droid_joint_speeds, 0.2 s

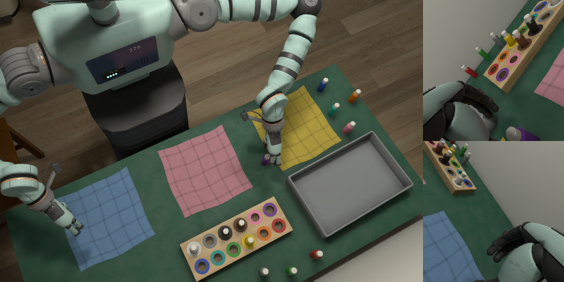R joints 5 71 1 136 81 -85 56, 385 -306 172, 0 0 -100, 97 26 0, 36, tips 13 15 104, 18 64 105, 3 64 105. L joints 44 85 -60 125 56 -55 76, 441 297 101, 0 0 -100, -99 17 0, 46, tips 13 -10 105, 17 -69 105, 4 -69 105. Torso joints 256. Base. Camera 682 -45 1152, -32 17 -93, 45 89 1

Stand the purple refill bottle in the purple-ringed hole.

[0.00, 0.00, 0.00, 0.00, 0.00, 0.00, 0.00, 0.54, 0.000, 0.000, 0.000, 0.000, 0.000, 0.000, 0.000, 0.000, 0.000, -0.12, -0.09, -0.01, -0.06, -0.21, 0.06, 0.05, 0.43, 0.000, 0.000, 0.000, 0.000, 0.000, 0.000, 0.000, 0.000, 0.000, 0.000, 0.000, 0.000, 0.00]
